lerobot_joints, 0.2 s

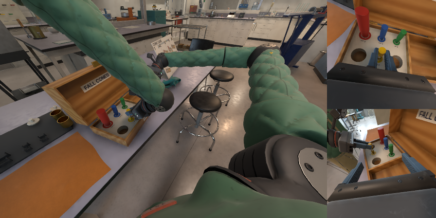R joints 101 60 -107 105 164 -70 -92, 673 -209 142, -41 84 -36, 90 43 0, 110. L joints 136 -10 -124 126 91 -85 160, 539 -84 95, 63 51 -58, 63 -78 0, 19. Torso joints 449. Base. Head -29 43. Camera 133 -46 463, 64 -35 -68, -48 -88 0
{"right_j1.pos": 101.1, "right_j2.pos": 60.2, "right_j3.pos": -106.9, "right_j4.pos": 104.9, "right_j5.pos": 163.6, "right_j6.pos": -70.2, "right_j7.pos": -91.7, "right_grip.pos": 100, "left_j1.pos": 136.0, "left_j2.pos": -9.8, "left_j3.pos": -123.6, "left_j4.pos": 125.6, "left_j5.pos": 91.3, "left_j6.pos": -85.4, "left_j7.pos": 160.2, "left_grip.pos": 17, "t1.pos": 449.0, "forward.pos": 0.0, "left.pos": 0.0, "turn_left.pos": 0.0, "pan.pos": -28.7, "tilt.pos": 42.6}

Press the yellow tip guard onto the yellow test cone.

{"right_j1.pos": 101.0, "right_j2.pos": 60.2, "right_j3.pos": -106.9, "right_j4.pos": 104.9, "right_j5.pos": 163.5, "right_j6.pos": -70.2, "right_j7.pos": -91.8, "right_grip.pos": 100, "left_j1.pos": 134.1, "left_j2.pos": -9.5, "left_j3.pos": -123.2, "left_j4.pos": 125.6, "left_j5.pos": 90.3, "left_j6.pos": -86.9, "left_j7.pos": 160.9, "left_grip.pos": 0, "t1.pos": 450.0, "forward.pos": 0.1, "left.pos": 0.0, "turn_left.pos": 0.0, "pan.pos": -28.7, "tilt.pos": 42.6}
